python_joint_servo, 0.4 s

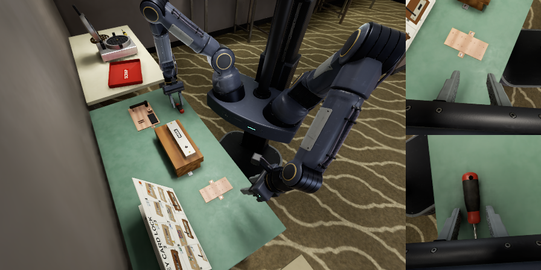R joints 40 36 -41 125 57 43 -9, 189 -393 18, 20 39 -90, 89 -45 0, 40. L joints 0 34 -15 98 22 55 60, 466 192 151, -3 -50 -86, -100 6 0, 44. Torso joints 435. Base. Camera 805 262 783, -51 -40 -76, -60 80 -1
right.servo_j([0.699, 0.632, -0.716, 2.175, 0.995, 0.748, -0.157])
right.gripper.move(0.040)
left.servo_j([0.002, 0.602, -0.270, 1.713, 0.389, 0.956, 1.039])
left.gripper.move(0.044)
torso.move(0.435)
base.move(0.000, 0.000, 0.000)

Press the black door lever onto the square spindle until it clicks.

right.servo_j([0.680, 0.610, -0.731, 2.185, 0.975, 0.753, -0.136])
